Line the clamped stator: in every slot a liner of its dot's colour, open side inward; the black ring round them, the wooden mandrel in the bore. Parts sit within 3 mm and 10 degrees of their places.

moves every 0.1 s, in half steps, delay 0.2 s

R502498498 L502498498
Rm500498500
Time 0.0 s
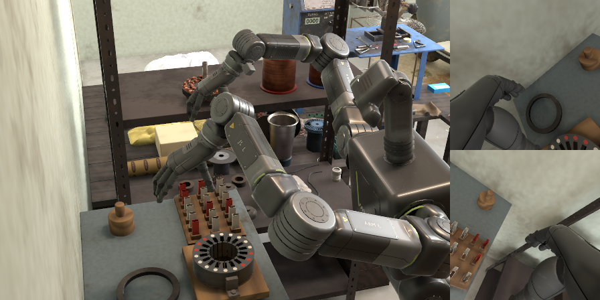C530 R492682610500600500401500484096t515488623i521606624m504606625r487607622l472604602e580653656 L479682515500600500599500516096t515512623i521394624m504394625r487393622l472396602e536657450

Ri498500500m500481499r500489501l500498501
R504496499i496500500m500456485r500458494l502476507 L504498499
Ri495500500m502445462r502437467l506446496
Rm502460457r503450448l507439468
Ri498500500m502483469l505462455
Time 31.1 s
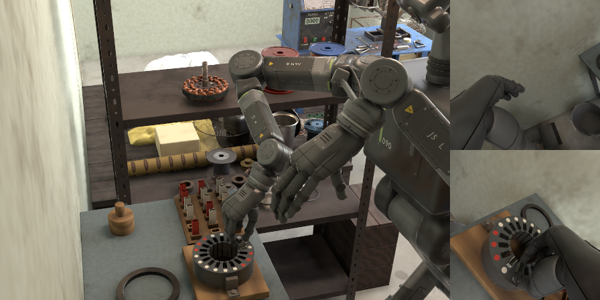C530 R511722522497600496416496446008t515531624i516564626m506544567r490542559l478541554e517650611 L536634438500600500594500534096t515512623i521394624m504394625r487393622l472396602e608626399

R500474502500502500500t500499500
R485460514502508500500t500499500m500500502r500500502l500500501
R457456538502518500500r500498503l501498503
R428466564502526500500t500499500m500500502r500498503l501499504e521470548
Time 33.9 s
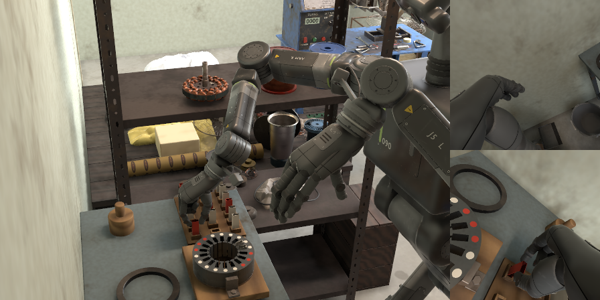C530 R482728547500600499403500475007t515532624i516564625m507544575r490540566l479539560e524648625 L536634438500600500594500534096t515512623i521394624m504394625r487393622l472396602e608626399

R502454500t501510497i501493498r500500497e501472504
R502430500i501493498m500500497r500500497l501500497e504464507
R502422500500492500500i501492498m500500497r500500497
R502434502500478498500t500507498m500500497r500500497l501501498
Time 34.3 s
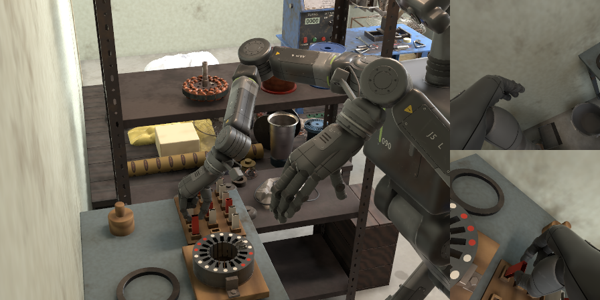C530 R482722547500600499403500475004t515534624i516562625m507544572r490540563l478539558e524646626 L536634438500600500594500534096t515512623i521394624m504394625r487393622l472396602e608626399

R505448497499458494500m500500497r500500497l501500498
R512452489496436491500m500500497r500500497l500500498e518468527
R520456479496422491500e514464515 Le500500500
R525468468494416491500m500500497r500501497l500500498e502474498
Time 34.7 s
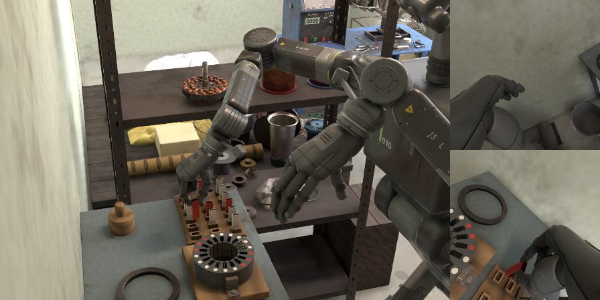C530 R483710547503600499410502457004t515534624i515562625m507544568r490540560l479540555e527640630 L536634438500600500594500534096t515512623i521394624m504394625r487393622l472396602e608626399

R533484458495414489500
R536494453499412488500m500500497l500501498
R540500452501410487500
R543500447503406487500m500501498r499501499l500501499
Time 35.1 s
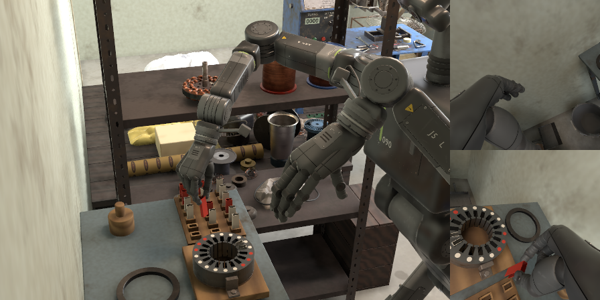C530 R488705540510599500448506415004t515534624i515562625m507544565r491541557l479540553e527635630 L536634438500600500594500534096t515512623i521394624m504394625r487393622l472396602e608626399

R549498444505398487500
R552498441508394488500
R552498441510394490500r500502499l500501499
R554498439510392491500e463510363
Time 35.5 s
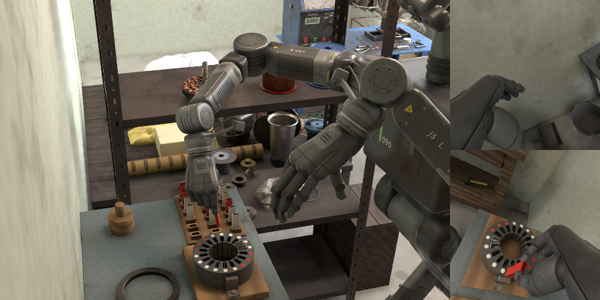C530 R496705530515598512512511401004t515534624i515562625m507545563r490541556l478541552e519639617 L536634438500600500594500534096t515512623i521394624m504394625r487393622l472396602e608626399

R554498440513394493500e472504352
R553502445514396497500e485502356
R550508450515402501500e499500363
R544514459513412501500e508504381
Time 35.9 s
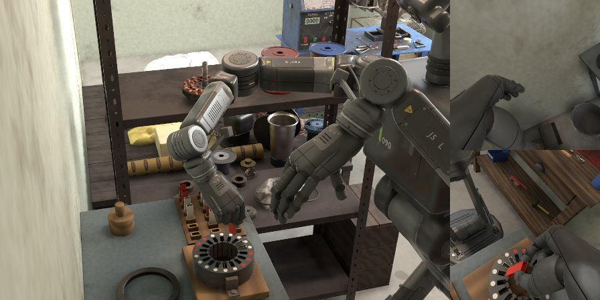C530 R506705518506596529575515436004t515534624i515562625m507545563r490543555l478542551e512642591 L536634437500600500594500534096t515512623i521394624m504394625r487393622l472396602e608626399

R536520469511426502500e513506403
R524524480507448503500
R514514489502472502500
R507510496500490500500
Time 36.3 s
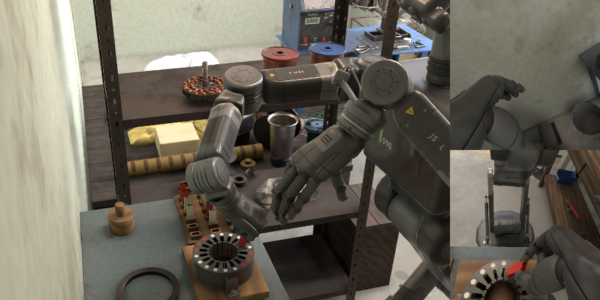C530 R514708510487593534598518488004t515534624i515562625m507545563r490543555l478542551e512643567 L536634437500600500594500534096t515512623i521394624m504394625r487393622l472396602e608626399

R502504502500496500500
hold
hold
hold
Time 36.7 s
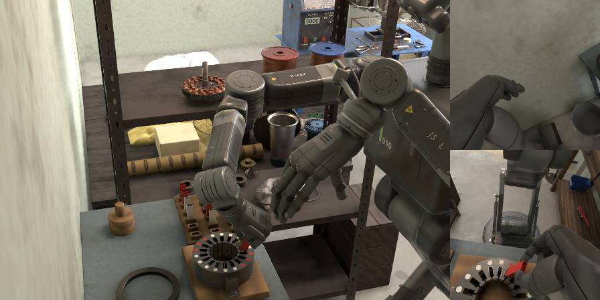C530 R515710509483593534598519497004t515534624i515562625m507545563r490543555l478542551e513644562 L536634438500600500594500534096t515512623i521394624m504394625r487393622l472396602e608626399

hold
hold
R501498504
hold
R501498504
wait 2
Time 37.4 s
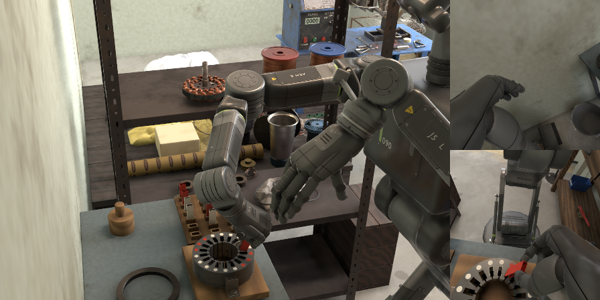C530 R515710509483593534598519497004t515534624i515562625m507545563r490543555l478542551e513644562 L536634437500600500594500534096t515512623i521394624m504394625r487393622l472396602e608626399

R500504502502498498500
R500510502503494495500
R502512502
R502508502
R504504499
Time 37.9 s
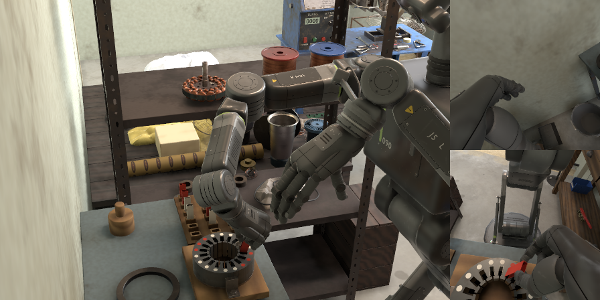C530 R514712509484593534599517499004t515534624i515562625m507545563r490543555l478542551e514645561 L536634437500600500594500534096t515512623i521394624m504394625r487393622l472396602e608626399

R503502497
R505502497
R504500501494500499500
R499498513477502491500
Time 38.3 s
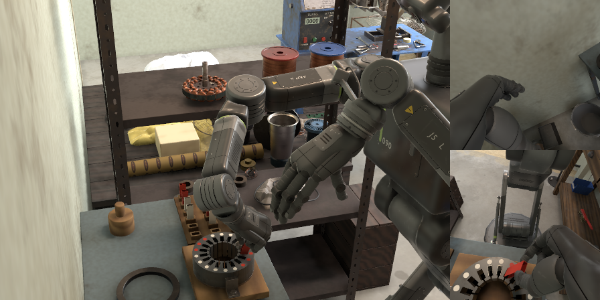C530 R515713508484593535599517500004t515534624i515562625m507545563r490543555l478542551e514646560 L536634437500600500594500534096t515512623i521394624m504394625r487393622l472396602e608626399

R490498527463506482500
R484500537453506476500e486520600
R482502537455504475500e494522592
R489500523470502484500
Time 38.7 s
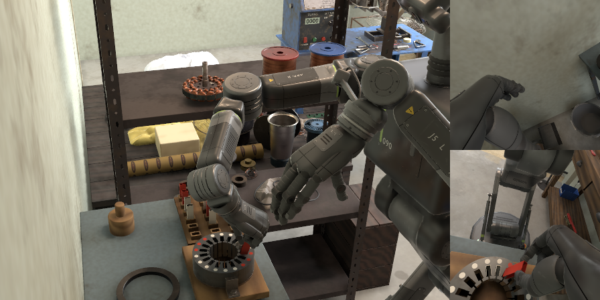C530 R514713510492598519600509495004t515534624i515562625m507545563r490543555l478542551e512648568 L536634437500600500594500534096t515512623i521394624m504394625r487393622l472396602e608626399

R496498509
hold
R502498500500500500500
hold
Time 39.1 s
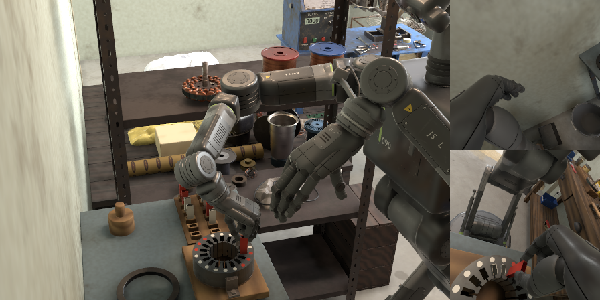C530 R512714514502600501600499493004t515534624i515562625m507545563r490543555l478542551e512651581 L536634438500600500594500534096t515512623i521394624m504394625r487393622l472396602e608626399

R503494503
R503484503502500502500
R504478499514498509500
R506478490531498518500
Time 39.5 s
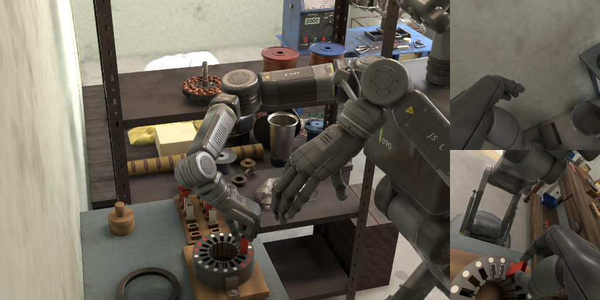C530 R513713513502600501600498493004t515534624i515562625m507545563r490543555l478542551e512651581 L536634437500600500594500534096t515512623i521394624m504394625r487393622l472396602e608626399

R511488483543496525500
R513498476547496528500
R512506479541498526500e515480412
R509510488526500517500
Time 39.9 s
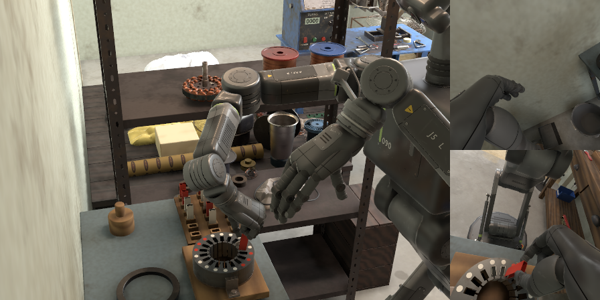C530 R513710512489597522599512497004t515534624i515562625m507545563r490543555l478542551e512646573 L536634438500600500594500534096t515512623i521394624m504394625r487393622l472396602e608626399

R506508499512500508500
hold
hold
R500498502
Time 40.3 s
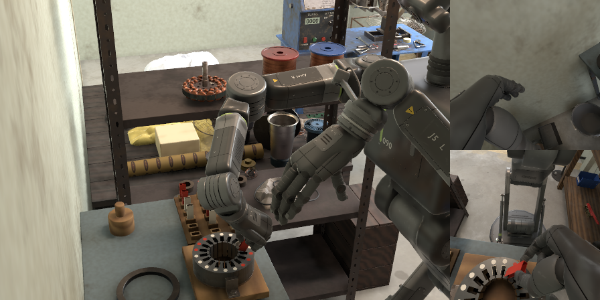C530 R514712510480590538598522500004t515534624i515562625m507545563r490543555l478542551e514644560 L536634437500600500594500534096t515512623i521394624m504394625r487393622l472396602e608626399

hold
hold
R500500502494500493500
R500504502491500486500
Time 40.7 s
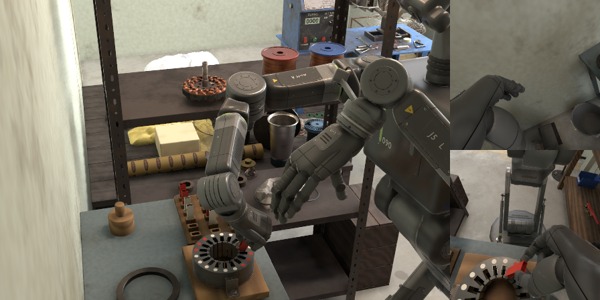C530 R514712510480590538598522500004t515534624i515562625m507545563r490543555l478542551e514644560 L536634437500600500594500534096t515512623i521394624m504394625r487393622l472396602e608626399

R498504502491500488500
R502504500
R503502497
R505504497
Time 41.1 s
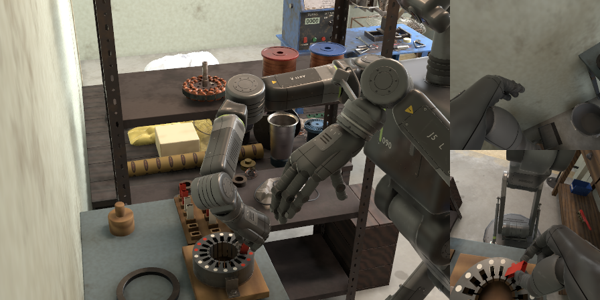C530 R514713509486593534599515499004t515534624i515562625m507545563r490543555l478542551e514646561 L536634438500600500594500534096t515512623i521394624m504394625r487393622l472396602e608626399

R506504499498500500500
R504502501494500499500
R497500515477502491500
R490500527463504482500
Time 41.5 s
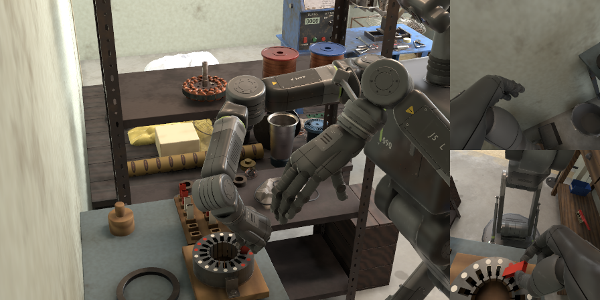C530 R515714508486593533599515499004t515535624i515562625m507545563r490543555l478542551e514647561 L536634437500600500594500534096t515512623i521394624m504394625r487393622l472396602e608626399

R484500537453506476500e488522599
R484504537455504475500e496526589
R489502525470502484500
Rt502506499
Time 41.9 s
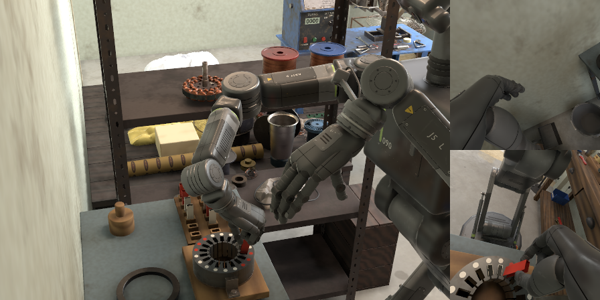C530 R513714512498600509600503494004t514535624i515562625m507545563r490543555l478542551e512650574 L536634438500600500594500534096t515512623i521394624m504394625r487393622l472396602e608626399

R502500500498500498500
hold
Rt501508498
R501496504
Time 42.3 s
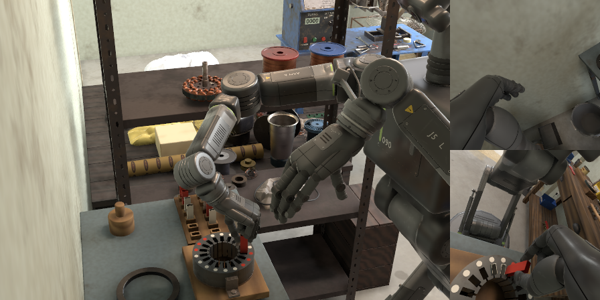C530 R512714513503600500600497494005t515534624i515561625m507545563r490543555l478542551e512652581 L536634437500600500594500534096t515512623i521394624m504394625r487393622l472396602e608626399

R501488504
R502480502506498507500
R507476494518496516500
R511484487528494522500
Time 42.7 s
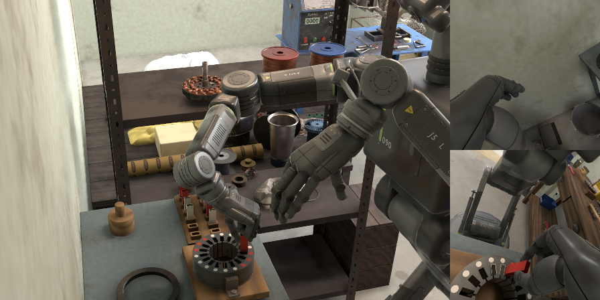C530 R512713513503600500600497494005t515534624i515562625m507545563r490543555l478542551e512652581 L536634437500600500594500534096t515512623i521394624m504394625r487393622l472396602e608626399

R514494480532494525500
R512504481526494523500
R508506490515496513500e504486462
R504506499505498505500
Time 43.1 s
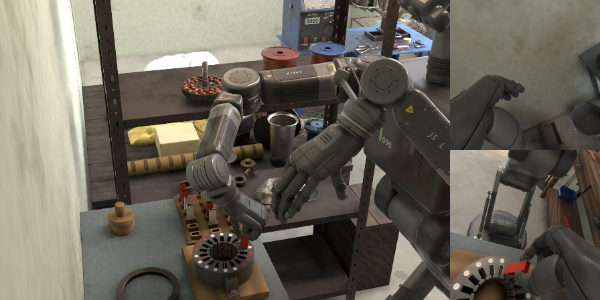C530 R514711511488598518599513499005t515534624i515562625m507545563r490543555l478542551e512647573 L536634437500600500594500534096t515512623i521394624m504394625r487393622l472396602e608626399

hold
hold
hold
hold
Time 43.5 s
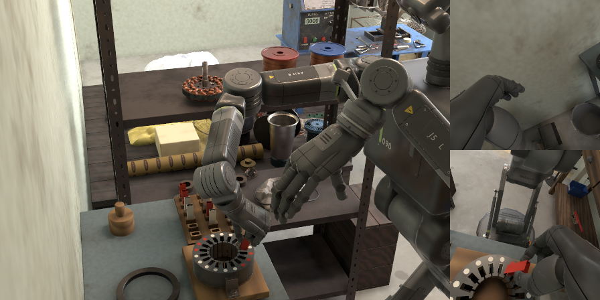C530 R514712510483596522599517501005t515534624i515562625m507545563r490543555l478542551e512645568 L536634438500600500594500534096t515512623i521394624m504394625r487393622l472396602e608626399

hold
hold
R500506502497502505500
R500510502496502509500
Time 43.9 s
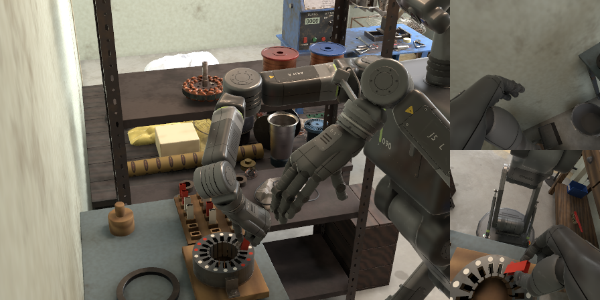C530 R514712510484596522599517501005t515534624i515562625m507545563r490543555l478542551e512645568 L536634437500600500594500534096t515512623i521394624m504394625r487393622l472396602e608626399

R502512502495502507500
R502506502
R502504500
R504502499
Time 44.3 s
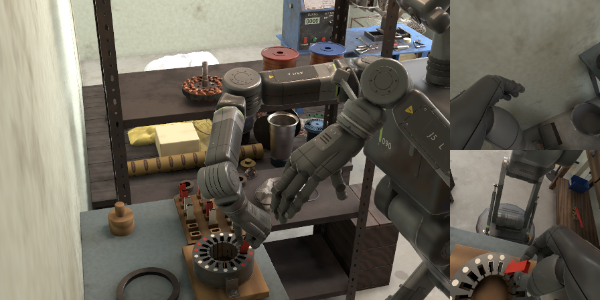C530 R514714510480596520598521499005t515534624i515562625m507545563r490543555l478542551e512645569 L536634437500600500594500534096t515512623i521394624m504394625r487393622l472396602e608626399

R506502499498500500500
R506502501494500499500
R498500511477504491500
R491500523463506482500
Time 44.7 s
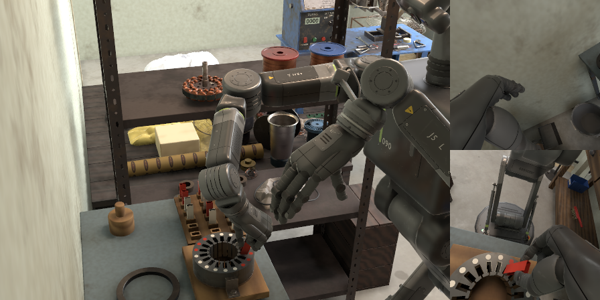C530 R515715509480596519598521499005t515534624i515562625m507545563r490543555l478542551e512646569 L536634437500600500594500534096t515512623i521394624m504394625r487393622l472396602e608626399

R485500534453504476500
R485502534453502476500e506534589
R489502523470502484500
hold
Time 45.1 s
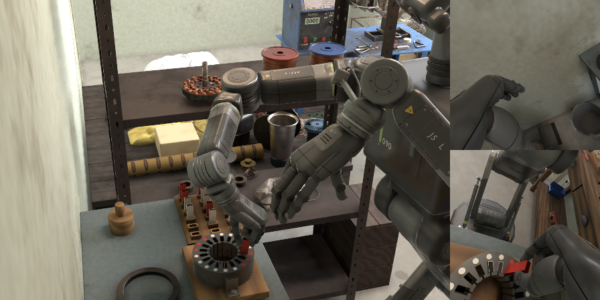C530 R513716512492600495599508493005t515534624i515562625m507545563r490543555l478542551e512651582 L536634438500600500594500534096t515512623i521394624m504394625r487393622l472396602e608626399

hold
R502498498500500500500
hold
R503504503
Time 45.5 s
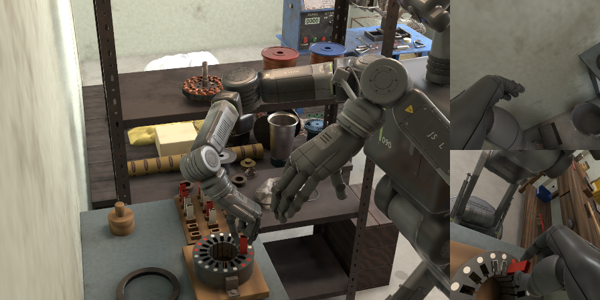C530 R512716514497599486600502491005t515534624i515562625m507545563r490543555l478542551e512653590 L536634437500600500594500534096t515512623i521394624m504394625r487393622l472396602e608626399

R503514503
R503522503
R500526502
R500522500t500504499i501497499
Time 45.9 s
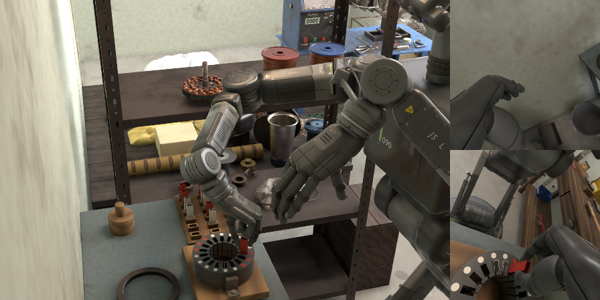C530 R513718514497599486600502491005t515534624i515562625m507545563r490543555l478542551e513654590 L536634438500600500594500534096t515512623i521394624m504394625r487393622l472396602e608626399

R500514500t501500500i500499500
R502506502t500499500i500501500
Rt500498500i500501500
Rt500498500i500502500
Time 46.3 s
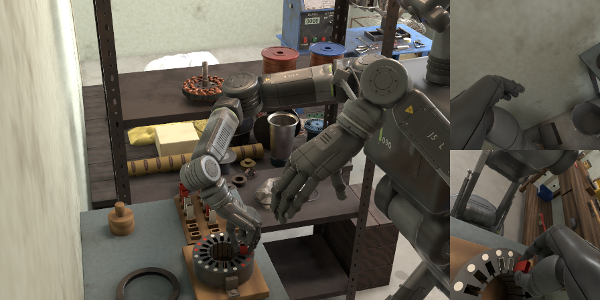C530 R512722513497599486600502491006t516533624i516563625m507545563r490543555l478542551e513657589 L536634437500600500594500534096t515512623i521394624m504394625r487393622l472396602e608626399

Rt500497500i500503500
R500498502t500498500
hold
R500488502
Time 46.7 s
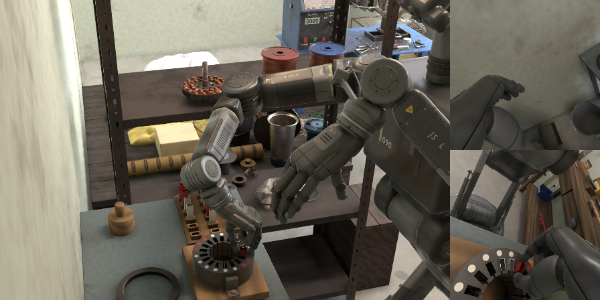C530 R513722513497599486600502491010t516530624i516565625m507545563r490543555l478542551e513657589 L536634437500600500594500534096t515512623i521394624m504394625r487393622l472396602e608626399

R501474504500498500500
R499460523502492500500t500498500m500499504r500499502l500499501
R497454548506486499500m500498507r500498506l501498505e497468523
R492466584510478500500t500498500m499498507r500499504l500499504e502470543
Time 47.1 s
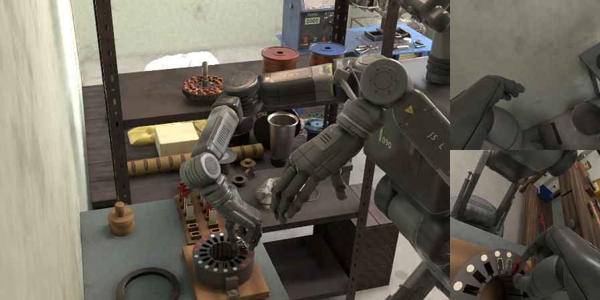C530 R512719514497599486600502492011t515529624i515566625m507545563r490543556l478542551e513656589 L536634437500600500594500534096t515512623i521394624m504394625r487393622l472396602e608626399

R488484609512474499500m499500506r500499507l501498504e507478556
R488496618512474499500m499501505r500499505l501498503e509486559
R488502611512476499500m500500502r500499505l501499503e510486553
R493510594510478500500m500500502r500500502
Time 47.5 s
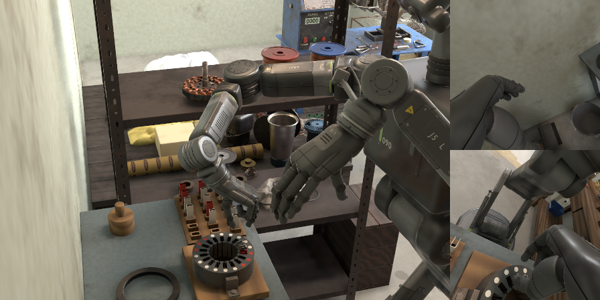C530 R511714531499600492600502507012t515527624i516566625m506543571r490541563l478539556e513651597 L536634437500600500594500534096t515512623i521394624m504394625r487393622l472396602e608626399

R494518579508482500500r500500501l500500501
R495524559506486501500l500500501
R496526544506490501500l500500501
R498522529
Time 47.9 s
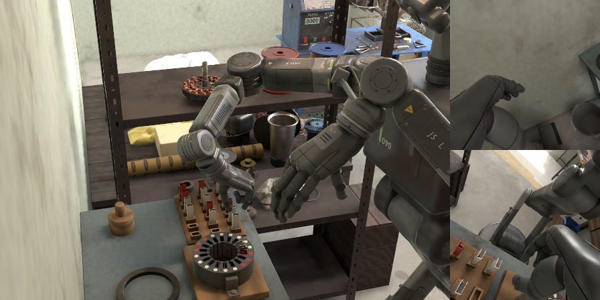C530 R509717549500600498598501521012t515527624i516566625m506543574r490540566l479539558e515649607 L536634438500600500594500534096t515512623i521394624m504394625r487393622l472396602e608626399

R500518518
R502508508500500500500
hold
R502498500
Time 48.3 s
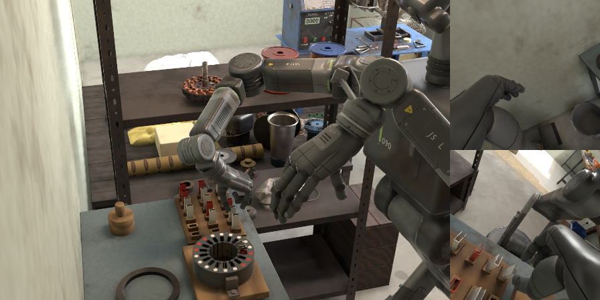C530 R508721554500600500597500524012t515527624i516566625m506543574r490540566l478539559e517651610 L536634438500600500594500534096t515512623i521394624m504394625r487393622l472396602e608626399

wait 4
R502498500
hold
hold
hold
R502518502
R502536502t500503500
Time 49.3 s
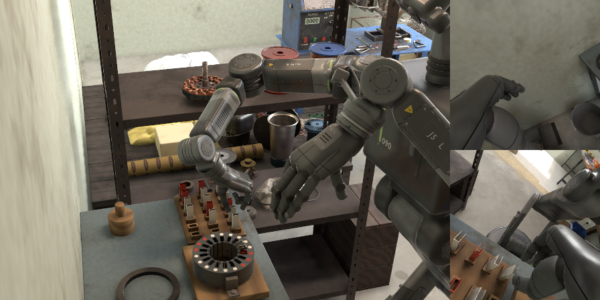C530 R508721554500600500597500525012t515527624i516566625m506543574r490540566l478539559e517651609 L536634438500600500594500534096t515512623i521394624m504394625r487393622l472396602e608626399

R502536502t500505500i500497501
R502522502
Ri500496500
Rt500503499i500496499
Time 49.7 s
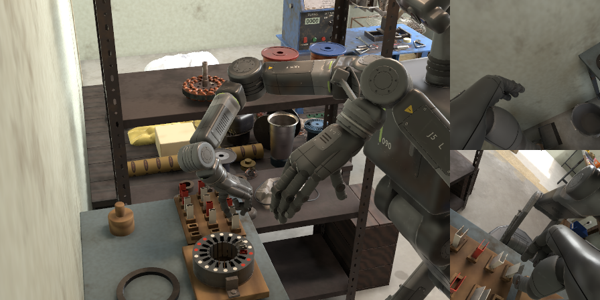C530 R508727554500600500597500525010t515530624i516566625m506543574r490540566l478539559e517654608 L536634438500600500594500534096t515512623i521394624m504394625r487393622l472396602e608626399

Rt500507498i500493498m500500498r500500498l500501498
Rt500509498i501492498m500500497r500500497l501501497
Rm500500497
R500492500m500500497r500500497l501501498
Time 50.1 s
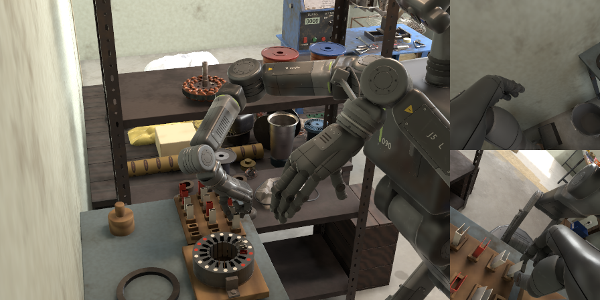C530 R508728554500600500597500525005t515533624i515562625m506543573r490540565l478539559e517655608 L536634438500600500594500534096t515512623i521394624m504394625r487393622l472396602e608626399

R502480500t501507498m500500497r500500497l500500498e498484500
R502458502m500500497l500500498
R502434502t501506498m500500497r500500497l500500498
R502428502500506500500i501494498m500500497l500501498
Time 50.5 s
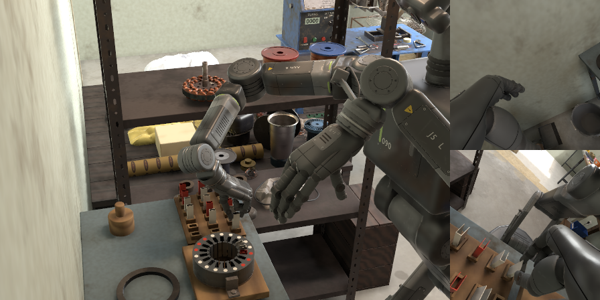C530 R508727554500600500597500525004t515534624i516562625m506543569r490540562l479540555e517654608 L536634438500600500594500534096t515512623i521394624m504394625r487393622l472396602e608626399

R502438500502518502500i501493498m500500497r500501497l500501498
R502450498505538503500t501507498
R501454494509564504500m500501498l500501499e511474530
R498458482512586506500r499501499l500501499
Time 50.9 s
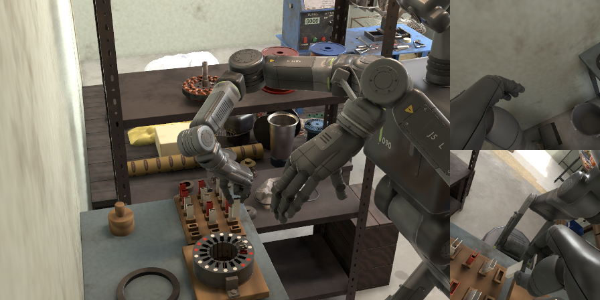C530 R508714554499600500598501520004t515534624i516562625m506544566r490541558l479541553e517648611 L536634438500600500594500534096t515512623i521394624m504394625r487393622l472396602e608626399

R497466468515598505500m500501498
R494476456515602501500r500501499
R491488451516602498500e504490509
R488496447516604496500e504488509
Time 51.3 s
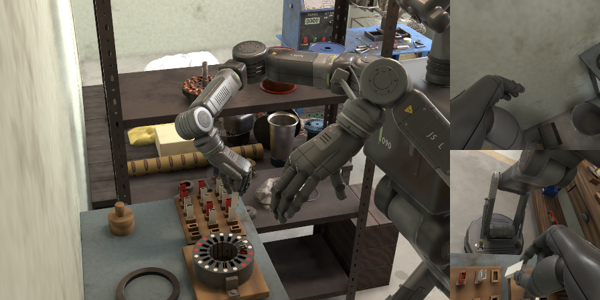C530 R508706551498600509594505467004t515534624i516562625m506545563r490542557l478542551e519644617 L536634438500600500594500534096t515512623i521394624m504394625r487393622l472396602e608626399

R490498447513604495500e504488509
R488500449510604491500e504490509
R488502449510604490500
R489506451509604488500
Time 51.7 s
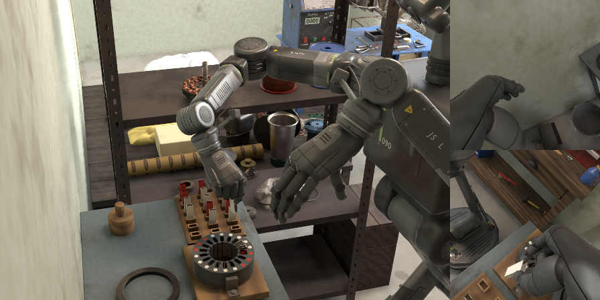C530 R506705541510598518551510415004t515534624i516562625m506545562r490542556l478542551e520642618 L536634438500600500594500534096t515512623i521394624m504394625r487393622l472396602e608626399

R490512455507602486500
R492516463503594487500e503484503
R494518473500578490500e503484503
R498516482498554492500e500486498
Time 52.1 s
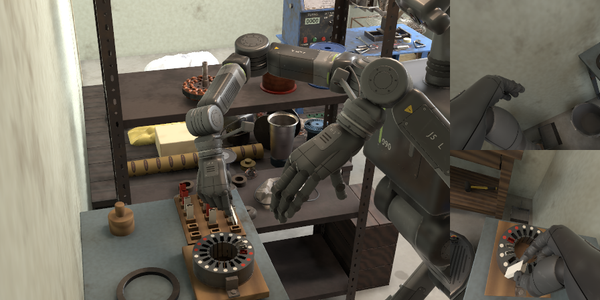C530 R504706530529595510484515402004t515534624i516562625m506545562r490542556l478542551e520640619 L536634438500600500594500534096t515512623i521394624m504394625r487393622l472396602e608626399

R500514490499528496500
R501508494500510498500
hold
hold
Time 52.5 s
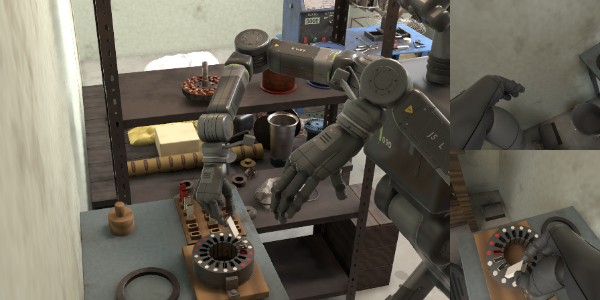C530 R503710526537593496448517416004t515534624i516562625m506545562r490542556l478542551e520638619 L536634438500600500594500534096t515512623i521394624m504394625r487393622l472396602e608626399

hold
R503506503500502500500
R503512503500504500500
R503512503
